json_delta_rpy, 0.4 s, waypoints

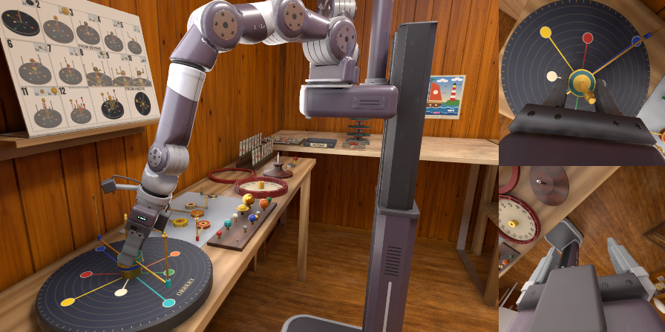R 177 -445 298, 0 0 -100, -47 -88 0, 94. L 406 560 84, 37 16 -91, 39 -92 0, 48. Base. Camera -37 1040 426, 33 -91 -24, -94 -34 0

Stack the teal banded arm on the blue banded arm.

{"right": {"position": {"x": -0.1, "y": -0.5, "z": -0.2}, "rotation": {"roll": 0.1, "pitch": 0.1, "yaw": 0.0}}, "left": {"position": {"x": -0.2, "y": -0.7, "z": -1.0}, "rotation": {"roll": 0.0, "pitch": 0.1, "yaw": 0.0}, "grip": 0.64}, "base": {"forward": -0.1, "left": 0.0, "turn_left": 0.0}}
